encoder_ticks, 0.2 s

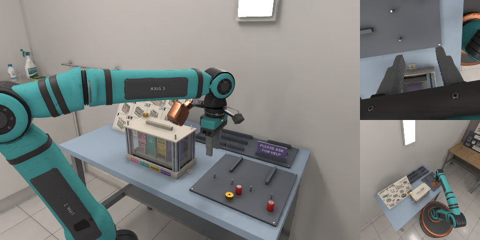R joints 45 -25 119 1 87 -127, 305 -236 984, 1 2 -100, -99 13 0, 46. Base. Camera -402 -427 1377, 85 37 -37, 40 -92 -1
2557,1764,3397,2060,3035,600,46,0,0,2048

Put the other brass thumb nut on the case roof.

2651,1793,3435,2051,2968,318,46,0,0,2048
